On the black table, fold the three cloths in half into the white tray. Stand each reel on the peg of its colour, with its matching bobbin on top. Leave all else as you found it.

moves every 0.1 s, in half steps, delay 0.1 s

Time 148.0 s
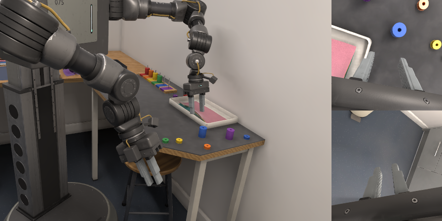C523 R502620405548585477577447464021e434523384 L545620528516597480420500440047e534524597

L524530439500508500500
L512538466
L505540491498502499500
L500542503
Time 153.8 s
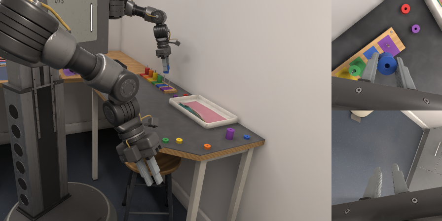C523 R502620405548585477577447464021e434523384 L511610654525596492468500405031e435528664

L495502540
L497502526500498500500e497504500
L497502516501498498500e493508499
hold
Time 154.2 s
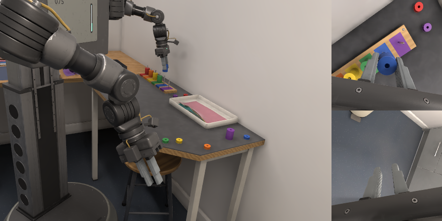C523 R502620405548585477577447464021e434523384 L509610662525596492471500404031e433528664

hold
hold
hold
L500506500
L500514500
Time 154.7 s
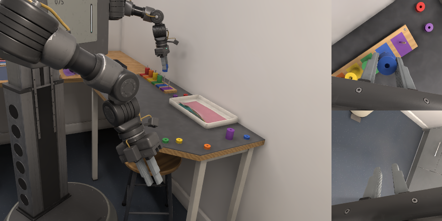C523 R502620405548585477577447464021e434523384 L509610662526596493471501404031e433529664

L501520498
L501522498
L501520498
L500516500
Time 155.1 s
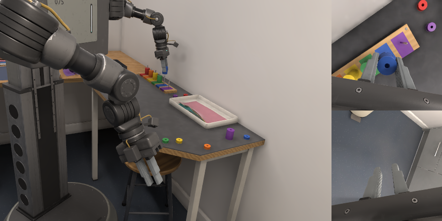C523 R502620405548585477577447464021e434523384 L509614662526596493471500404031e433530664

L500516500
L500518500
L500524500
L500528500
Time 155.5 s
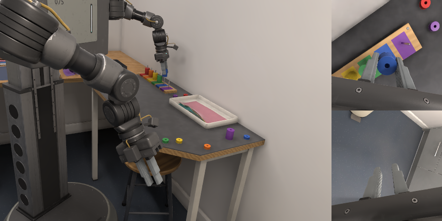C523 R502620405548585477577447464021e434523384 L510618662526596493471500404031e434532663

L500534500
L499538502
L500538500e505526497
L498534499e505524497
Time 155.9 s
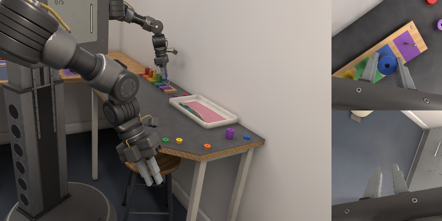C523 R502620405548585477577447464021e434523384 L510625662526596493471500404031e435536663

L500524500e504514498
L500514500e506508499
Le503504500
hold
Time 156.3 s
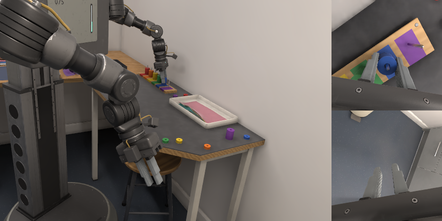C523 R502620405548585477577447464021e434523384 L510631662526596493471500404031e436539663

hold
L500500500500500500510
L500500500500500500509
hold
hold
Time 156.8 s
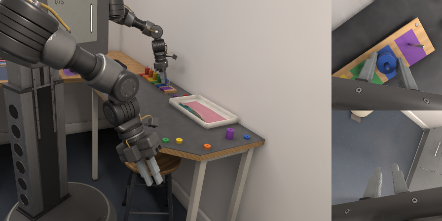C523 R502620405548585477577447464021e434523384 L510631662526596493471501404041e436539663

L498496499
L498490499
L499478502
L500466500
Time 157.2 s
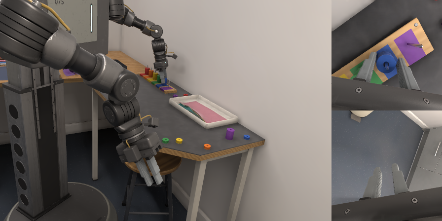C523 R502620405548585477577447464021e434523384 L510630662526596493471501404040e436539663

L500456500
L500452500
L498458499e496484502
L501466498
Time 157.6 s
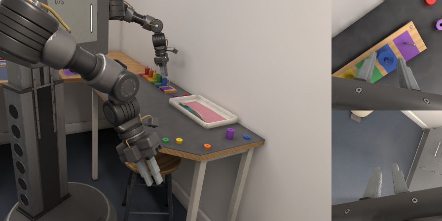C523 R502620405548585477577447464021e434523384 L509622662526596493471501404040e434534663

L500478500
hold
hold
hold
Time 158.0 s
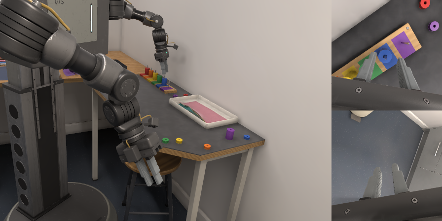C523 R502620405548585477577447464021e434523384 L509617662526596493471501404040e433532663

L506498487
L511496471500502500504
L520492444500504500500
L527490421499506502507
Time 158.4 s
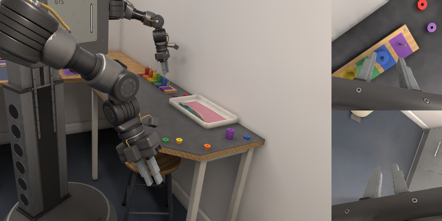C523 R502620405548585477577447464021e434523384 L511616660526596493471501404040e434532664

L531490409499508502500
L534490406500508500500e555508499
L536494403500508500500
L538496404500508500500
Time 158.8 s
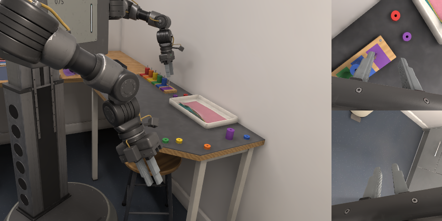C523 R502620405548585477577447464021e434523384 L517614641525596491466500406047e444532664

L537498406500508500500
L537500406500508500500
L538500404500508500500e595496480
L539502405499508502500e596498475
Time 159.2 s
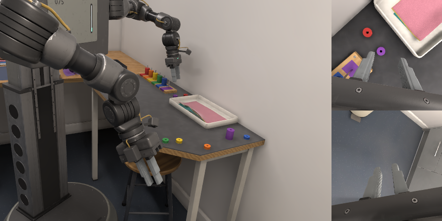C523 R502620405548585477577447464021e434523384 L526614621524596490461501408047e461531662

L539502405497508500500e602486465
L538502407500508500500e604480456
L539502405500510500500
L544500406498508499500
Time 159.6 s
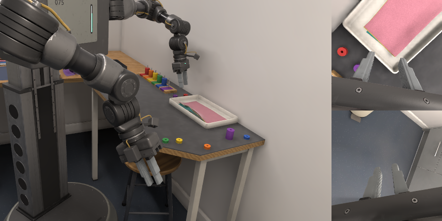C523 R502620405548585477577447464021e434523384 L534615600523597489455500410047e484529655

L540504408500508500500
L541502407500508500500
L544502409500508500500
L545502408498508499500
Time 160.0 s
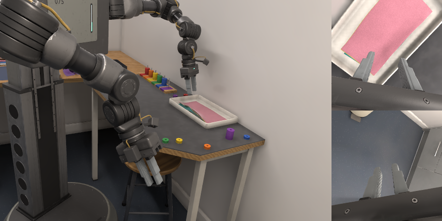C523 R502620405548585477577447464021e434523384 L544615581523597488450501413047e505524641

L544504409500508500500
L545504410500508500500
L548504410500508500500e555490411
L548504410498508499500e551490410
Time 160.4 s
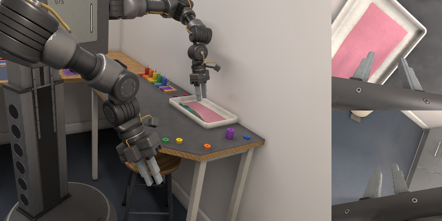C523 R502620405548585477577447464021e434523384 L554616561522597486445501416047e522522623

L550504411498508499500
L549506413500508500500
L549510413500508500500
L550512411500508500500
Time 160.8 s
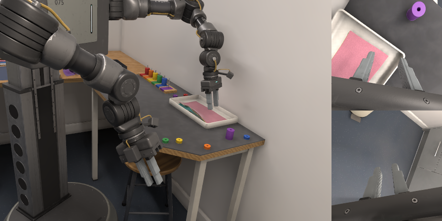C523 R502620405548585477577447464021e434523384 L565618542521597485440500420047e532521603

L550514411500508500500
L550518414498508499500e518512403
L541524428498506499500
L531530447500504497500
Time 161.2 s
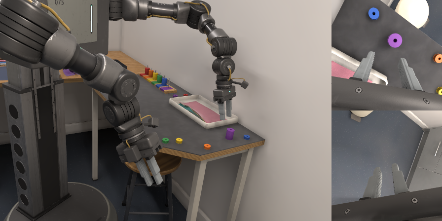C523 R502620405548585477577447464021e434523384 L576621523519597483435500424047e537524582

L517536473
L506540492500502500500
L502542501
L500540503
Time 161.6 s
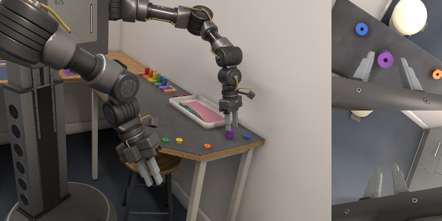C523 R502620405548585477577447464021e434523384 L580628516519597483434500425047e538530572

L499530502
L498516499
L500508500
hold
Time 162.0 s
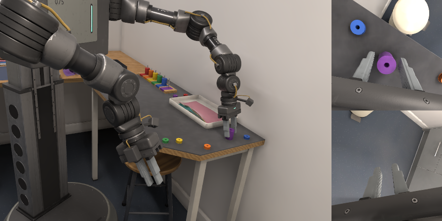C523 R502620405548585477577447464021e434523384 L580635516519597483433500425047e537534571

hold
L500500500500500500478
hold
hold
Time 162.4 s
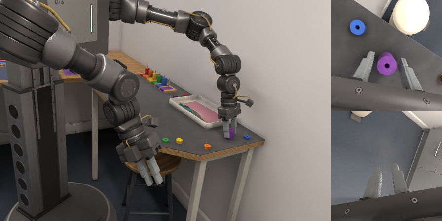C523 R502620405548585477577447464021e434523384 L580636516519597483433500425042e537535571

hold
hold
hold
hold
L500498500500500500490
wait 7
L497500500
hold
hold
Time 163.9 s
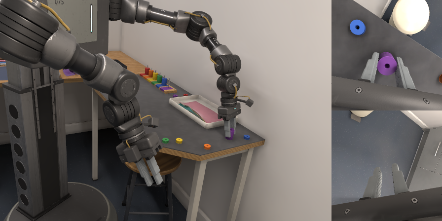C523 R502620405548585477577447464021e434523384 L580635516519597483433500425031e537535571

hold
L500488500
L500476500
L500458500
L497446503e502462517
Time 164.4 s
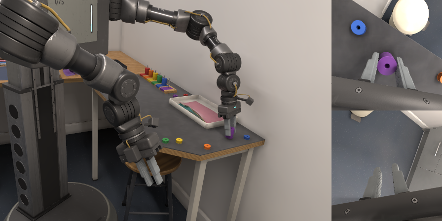C523 R502620405548585477577447464021e434523384 L580633516519597483434500425031e537533571

L491436514500498500500e500454531
L481436529500496500500e499452546
L468440554500494500500
L456450575500494500500
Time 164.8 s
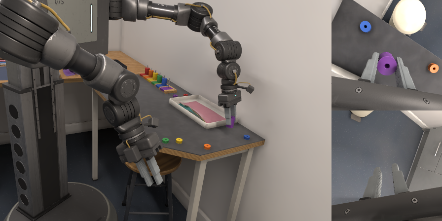C523 R502620405548585477577447464021e434523384 L578620519520596483435500424031e537524578

L451466584500492500500
L451478584500492503500
L451486587500492503500
L450488589502492501500e466492588
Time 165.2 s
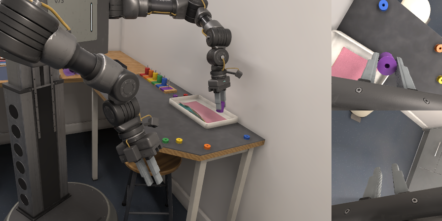C523 R502620405548585477577447464021e434523384 L568612536521596484439500421031e533519598

L449490590500490500500e459494591
L449492593500490500500e452502593
L451494594502492501500e446504590
L451496594502492501500
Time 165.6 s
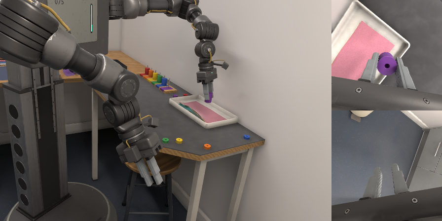C523 R502620405548585477577447464021e434523384 L557610555522596485445500417031e524518618

L451498594500490500500
L452498595500490500500
L454498597500492500500
L455498595500492503500
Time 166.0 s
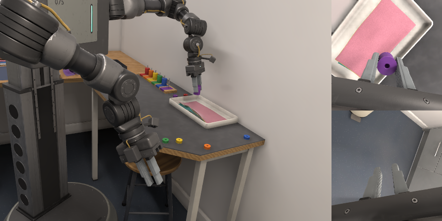C523 R502620405548585477577447464021e434523384 L546609575523596487450500413031e509522638

L457500596502490501500
L458500598500490500500
L460502599500490500500
L460502599500490500500
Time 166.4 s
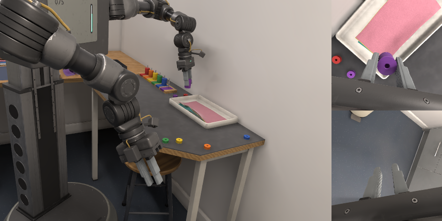C523 R502620405548585477577447464021e434523384 L537609596524596488456500410031e488528653

L461500600502492501500
L462500599502492501500e405496530
L465500596500490500500e411490523
L468500593501492498500
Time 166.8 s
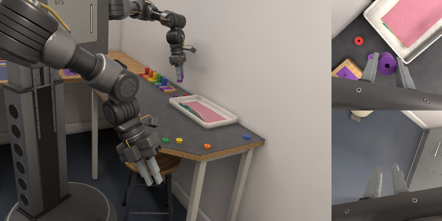C523 R502619405548585477577447464021e434523384 L528609618524597490462500408031e465531661

L470500587501492498500
L472500581500492500500
L476500573500494500500
L478502565502494501500e459500502
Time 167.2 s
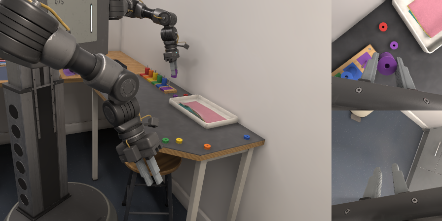C523 R502620405548585477577447464021e434523384 L521609636525596491468500405031e449530664

L481504552502494501500e469506500
L487502538
L492502525501498498500
L496502515
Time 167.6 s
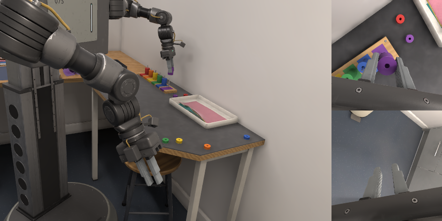C523 R502619405548585477577447464021e434523384 L517610648525597492471500404031e442530664

L498500506
hold
hold
L500506500
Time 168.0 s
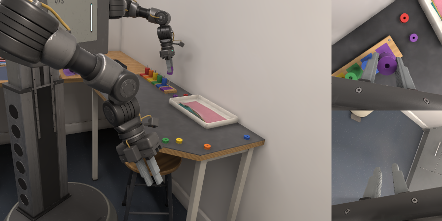C523 R502620405548585477577447464021e434523384 L517610650525596493471501404031e441530664

L500514500
L500520500
L500524500
L500522500
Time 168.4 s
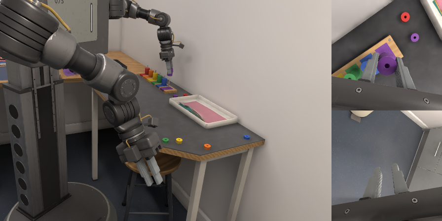C523 R502620405548585477577447464021e434523384 L517613650525597493471500404031e441531664

L500516500
L498516499
L498520499
L500524500
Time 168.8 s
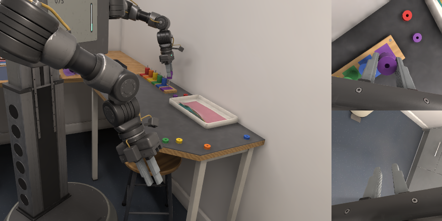C523 R502620405548585477577447464021e434523384 L516617650525597493471500404031e441532664

L500528500
L500532500
L500536500
L500536500e505524497
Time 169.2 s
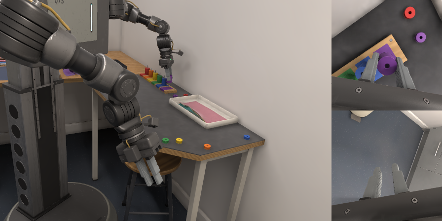C523 R502620405548585477577447464021e434523384 L516623650525597493471500404031e442535664

L500534500
L500524500
L498516499
hold
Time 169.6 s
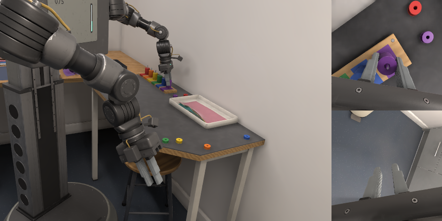C523 R502620405548585477577447464021e434523384 L517630650525597493471500404031e443539663

hold
hold
hold
L500500500500500500510
L500500500500500500509
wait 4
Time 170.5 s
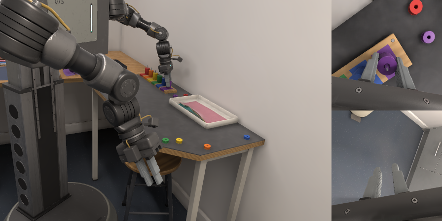C523 R502620405548585477577447464021e434523384 L517631650525597493471501404031e444539663

hold
hold
L500498500
L500492500
L500484500
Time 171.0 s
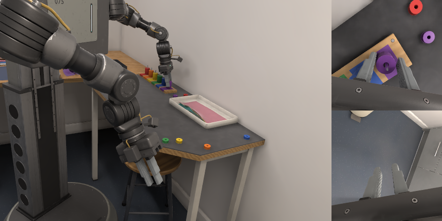C523 R502620405548585477577447464021e434523384 L517631650525597493471501404040e444539663

L500472500
L498462499
L497454500
L500452500
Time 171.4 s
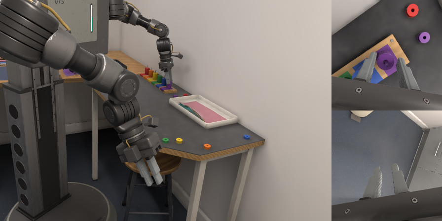C523 R502620405548585477577447464021e434523384 L517626650525596493471501404040e443536663

L500462500e496486502
L500474500e497496500
L500486500
hold
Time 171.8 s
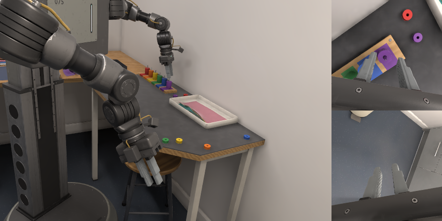C523 R502620405548585477577447464021e434523384 L516617650525597493471501404040e441533664

hold
hold
L500500490
L505498478500498500503
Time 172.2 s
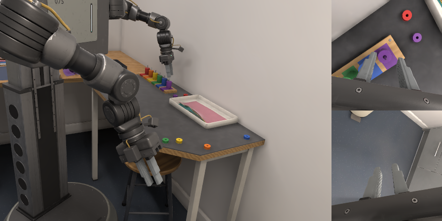C523 R502620405548585477577447464021e434523384 L517617650525597493471501404040e441533664

L512496458
L516498443500496500500
L521506434500496500500
L525516435499496502500
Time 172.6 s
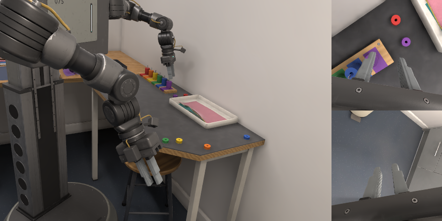C523 R502620405548585477577447464021e434523384 L519617640525596494474501404043e445533664

L524530442499496502500e555512493
L522542451e548518493
L517558464498498499500e542520490
L511566478e533518491
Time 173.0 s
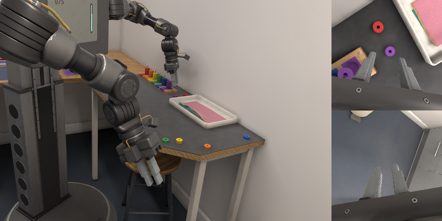C523 R502620405548585477577447464021e434523384 L525624628525597494476500403043e457535663

L505558491e522518492
L501546498
L498532499
L498520499
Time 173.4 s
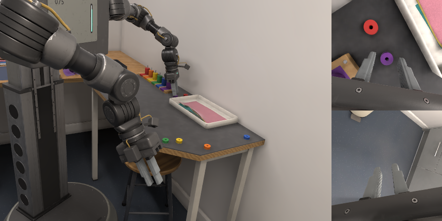C523 R502620405548585477577447464021e434523384 L526636626525597494476500403043e463539661

L500512500
hold
hold
L498500499500500500476
hold
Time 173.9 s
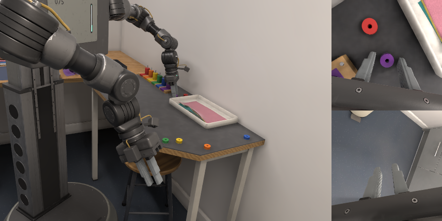C523 R502620405548585477577447464021e434523384 L526638626525596494476500403043e464539661

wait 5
L500500500500500500490
hold
hold
hold
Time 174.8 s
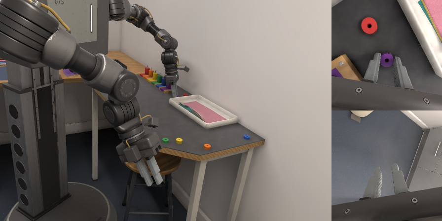C523 R502620405548585477577447464021e434523384 L526638626525597494476500403024e464539661

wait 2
L500492500
L500484500
L499470502
L499454502
L495440506e476488506
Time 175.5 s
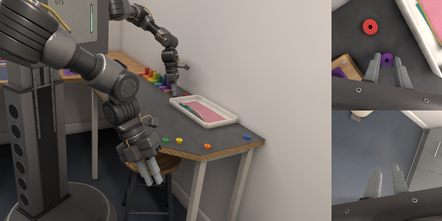C523 R502620405548585477577447464021e434523384 L526635626525596493476500403024e463538661

L491432514e471486507
L487432523e465484508
L483442533500502500500e460482508
L478452549500504500500e447488508
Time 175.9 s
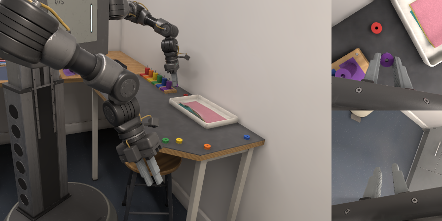C523 R502620405548585477577447464021e434523384 L524621629526596493476500403024e456535663

L474462559500504500500e442488507
L475478562500504500500e451494503
L477494559
L485500550501502498500
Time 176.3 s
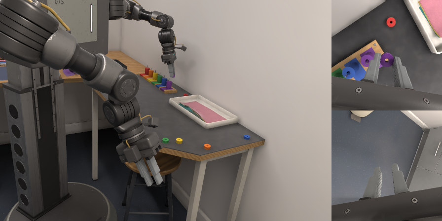C523 R502620405548585477577447464021e434523384 L519613641525596492473499404024e445532664

L489502538501502498500
L494502526
L494502516
L496500507502502501500
